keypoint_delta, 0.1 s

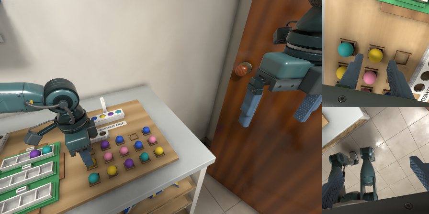R 222 193 235, 0 100 0, 99 0 12, 110. L -216 383 288, 0 100 1, -45 -1 89, 41. Base. Camera 449, 0 58 81, 100 0 0

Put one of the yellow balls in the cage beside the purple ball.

R500500500 L498510500502499500502499500
